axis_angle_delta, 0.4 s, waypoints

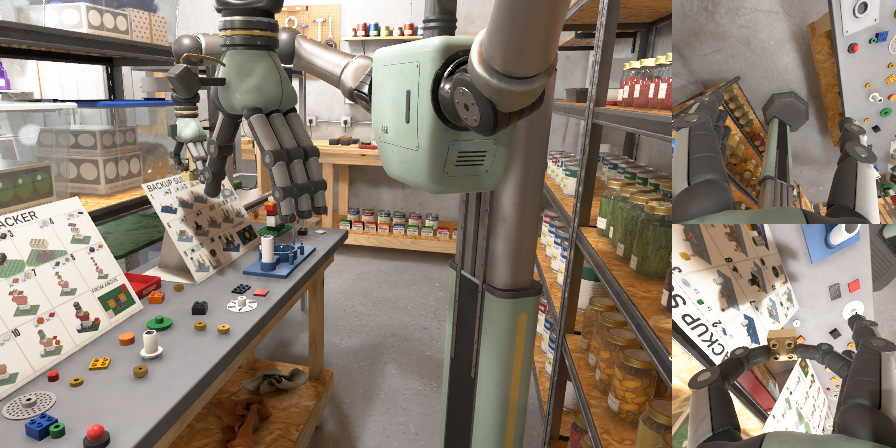R 525 -445 293, 0 -1 -100, -62 78 -1, 25, tips 0 -23 129, 23 78 145, 0 19 131, -23 78 145. L 465 388 397, 0 -1 -100, 54 -84 1, 126, tips 0 76 145, 23 -74 147, 0 -74 147, -23 -74 147. Base. Camera 534 927 502, -28 -93 -25, -96 28 1

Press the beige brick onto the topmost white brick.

right position: -0.1 -0.2 0.0; rotation: 0.93 0.38 0.03 0.2; gripper: 1.0; thumb: 0.0 0.9 -0.4; index: 0.0 0.1 -0.1; middle: 0.0 -1.3 -0.6; ring: 0.0 0.0 0.0
left position: -0.1 -0.2 0.1; rotation: 0.99 0.00 0.11 0.1
base: 0.3 -8.2 -12.4
